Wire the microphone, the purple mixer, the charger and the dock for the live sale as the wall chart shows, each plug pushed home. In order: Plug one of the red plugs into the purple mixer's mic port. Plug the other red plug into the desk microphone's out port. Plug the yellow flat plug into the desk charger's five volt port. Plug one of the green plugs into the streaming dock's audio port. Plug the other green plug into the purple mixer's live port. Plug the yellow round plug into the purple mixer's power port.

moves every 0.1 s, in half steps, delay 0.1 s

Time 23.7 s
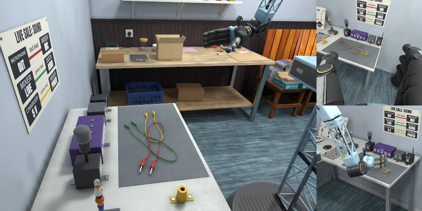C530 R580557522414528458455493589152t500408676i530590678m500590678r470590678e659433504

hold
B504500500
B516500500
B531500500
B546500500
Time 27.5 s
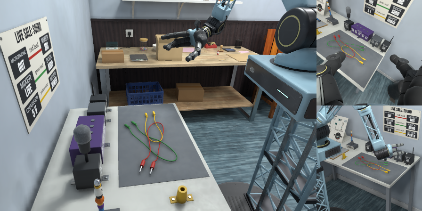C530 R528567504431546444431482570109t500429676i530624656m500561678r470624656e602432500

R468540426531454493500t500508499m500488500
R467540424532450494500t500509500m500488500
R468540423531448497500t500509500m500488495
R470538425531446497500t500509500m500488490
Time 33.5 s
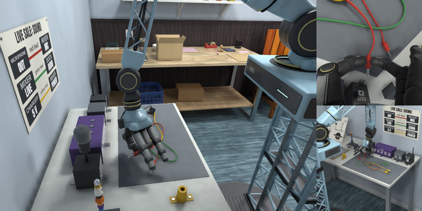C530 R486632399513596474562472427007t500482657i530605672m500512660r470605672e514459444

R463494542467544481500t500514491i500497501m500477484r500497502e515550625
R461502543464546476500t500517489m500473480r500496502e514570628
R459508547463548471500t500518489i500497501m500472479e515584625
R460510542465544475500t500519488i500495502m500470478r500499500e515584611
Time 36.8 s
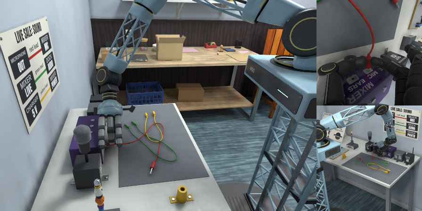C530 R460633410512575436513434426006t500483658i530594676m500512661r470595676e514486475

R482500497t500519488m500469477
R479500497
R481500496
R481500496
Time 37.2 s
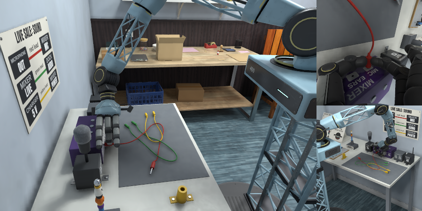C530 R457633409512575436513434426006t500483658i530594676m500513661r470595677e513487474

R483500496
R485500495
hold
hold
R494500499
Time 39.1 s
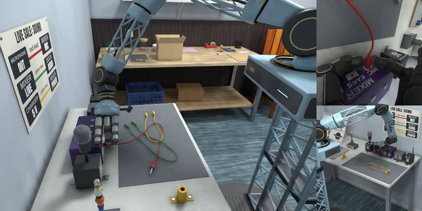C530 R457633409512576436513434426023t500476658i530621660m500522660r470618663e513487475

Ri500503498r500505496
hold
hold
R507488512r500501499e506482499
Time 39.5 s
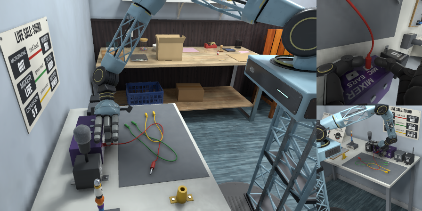C530 R457633409512576436513434426022t500476658i530625657m500522660r470624658e513487475

R517474520501498502500t500499500m500501500r500502498e515468505
R530470514508488516500
R543478497516478530500
R558484476524466535500r500503497
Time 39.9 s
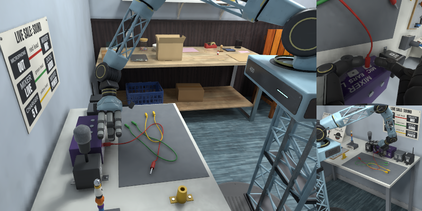C530 R461629412510578439521438424023t500476658i530625657m500522660r470622659e517477475

R568488462532460532500
R575492453535456525500
R575496453536456520500
R571500456533458512500e488434371
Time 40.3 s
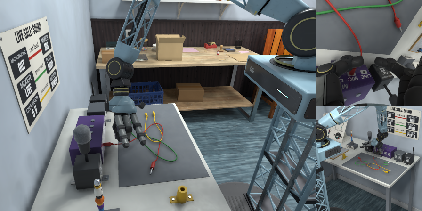C530 R475627405506591459554462425024t500475658i530625657m500523660r470622659e518461459

R568502458531458509500e489448370
R563506461529460505500e489462373
R559512463528460504500e489474373
R556516465524460501500
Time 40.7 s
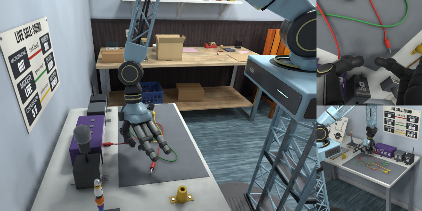C530 R488628397508598480576481438024t500475658i530625657m500523660r470622659e516452435

R557524467522460501500
R549524472518466503500e493500384
R536522478513474506500
R521514489506484506500
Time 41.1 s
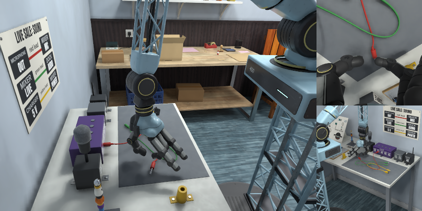C530 R499633391509599495590490457024t500475658i530625657m500523660r470622659e515452413

R511506495502492503500
hold
hold
hold
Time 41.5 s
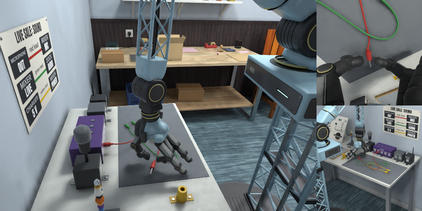C530 R501634390507600497592493462024t500475658i530625657m500523660r470622659e515452409

R500514504
R501528506501498502500
R501536506
R501530502
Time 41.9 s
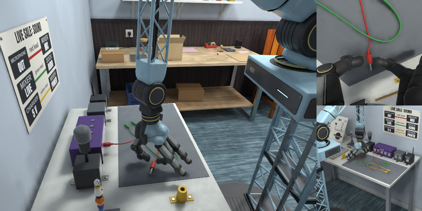C530 R501639391506600498593493463024t500475658i530625657m500523660r470622659e513456407

R499522503
R498516501
R500508500
hold
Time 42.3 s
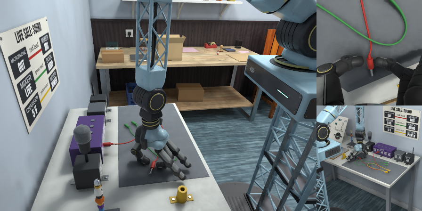C530 R501642392506600498593494463023t500476657i530625657m500523660r470622659e511458406

Rt500499501
hold
hold
Rt500503501m500496500r500502498
R502500499t500504501m500495500
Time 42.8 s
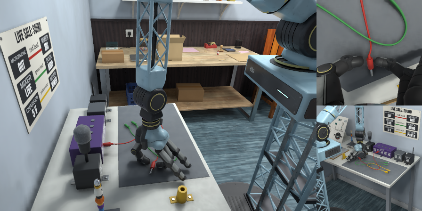C530 R501642392506600498593494463023t500476657i530625657m500522660r470622659e511458405

Rm500495500
R502500499t500504500m500495500r500503497
Rt500504500m500495500
Rm500495500
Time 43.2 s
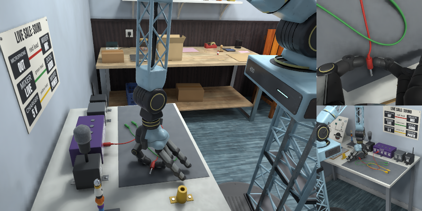C530 R501642392506600498593494463014t500479658i530625657m500517660r470621660e511458405

Rt500504500m500500499
Rt500502498i500499501m500494497r500503497
Rt500509494i500496503m500483489r500500499
Rt500515490i500493506m500473482r500497503
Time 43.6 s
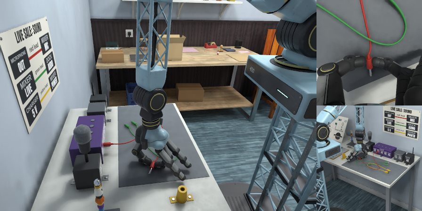C530 R501642392506600498593494463009t500482657i530624658m500514659r470620661e511458406

Rt500517489i500493506m500472480r500494505
R497486499t500518489i500492506m500472481r500494505
R496466498i500492506r500493505
R490454495497508495500t500517490i500492506r500494504
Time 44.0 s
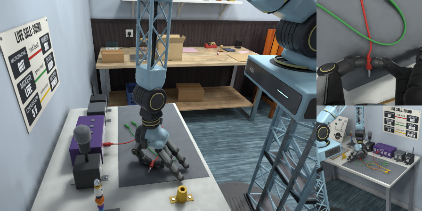C530 R501640391506600498593494463006t500483656i530615665m500512659r470613666e511458406

R483460492493524485500i500492505r500496503e507484576
R472468489487540480500i500492505r500495503e498502595
R468474482478548480500e497510605
R464476480474550485500i500493504r500498501e498518614
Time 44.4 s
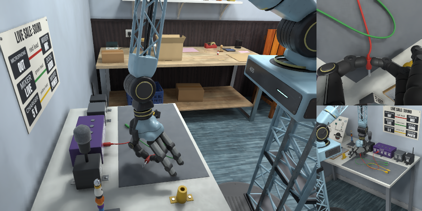C530 R497632389514599491583483447006t500483657i530606671m500512659r470607671e514454418

R462482481471550487500r500497501e498530621
R462490481470550486500i500495503r500497502
R462500481467550481500i500496502r500496502
R460508480465552477500r500495502
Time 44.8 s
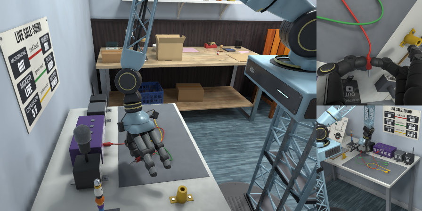C530 R490629384516593467558464427006t500483657i530600674m500512659r470604673e513458439

R458516482465554475500i500499500r500498501
R460520480467552473500i500499500r500497501
R462520481472542482500i500498500r500496502
R465518486478532490500i500497501r500497501
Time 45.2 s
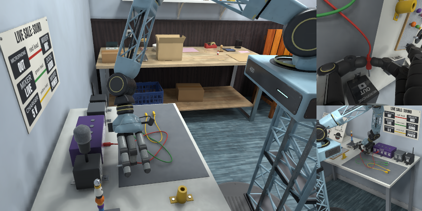C530 R481632379515579441519439423006t500483657i530597675m500512659r470598675e512480467

R465514489r500497501
R465510493
R475506494498502501500
R492502498
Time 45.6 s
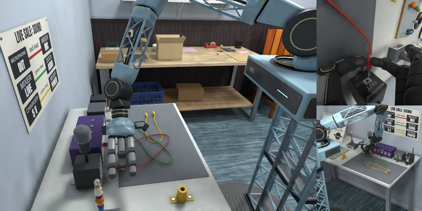C530 R474634377511576436513435425006t500483657i530595676m500512659r470595676e512486471

hold
hold
hold
R497500499501504497500
